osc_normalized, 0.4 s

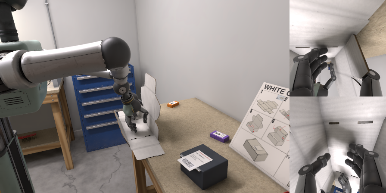R 539 -29 901, 34 13 -93, -94 1 -34, 43, tips 0 -28 145, 23 38 150, 0 32 149, -23 26 146. L 571 94 899, 24 -71 -66, 97 17 17, 53, tips 0 36 145, 23 -34 145, 0 -35 147, -23 -35 147. Base. Camera 315 -934 1367, 26 91 -33, 95 -30 -7

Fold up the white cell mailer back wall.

[-0.036, -0.311, 0.115, 0.001, 0.001, -0.011, 0.40, 0.000, 0.000, 0.000, 0.000, -0.124, -0.019, 0.000, -0.046, -0.013, 0.000, 0.000, 0.000, -0.007, -0.009, 0.006, -0.003, -0.007, -0.002, 0.22, 0.000, 0.000, 0.000, 0.000, -0.014, 0.009, 0.000, 0.000, 0.000, 0.000, 0.000, 0.000, 0.000, 0.000, 0.000]
